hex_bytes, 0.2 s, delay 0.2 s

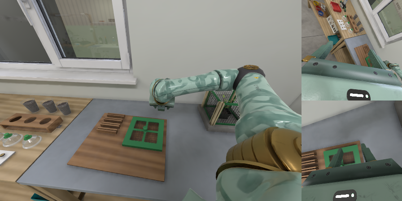R 60 364 458, 9 82 57, 99 -1 -14, 56. L -403 98 -186, -40 50 77, 66 -42 62, 110. Base. Head -42 35. Camera 523, 0 58 82, 100 0 0

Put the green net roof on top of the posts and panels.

63F6917F78008008007D8800800800800800800000800800800800800
